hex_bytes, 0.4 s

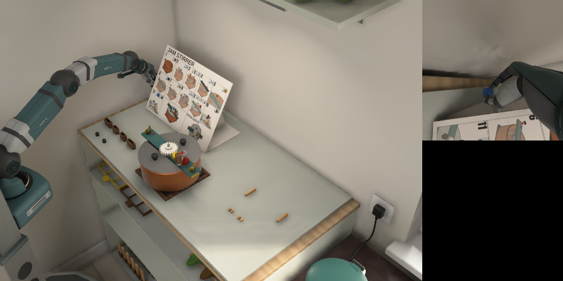R -297 1182 1833, 35 94 -1, 13 -4 99, 8, tips 15 31 124, 15 64 125, 6 44 69. Base. Camera 1270, -2 64 77, 100 4 0

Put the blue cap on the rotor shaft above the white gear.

6347413E08047FA81CFFF80C7F58048008008008018027D6800800800
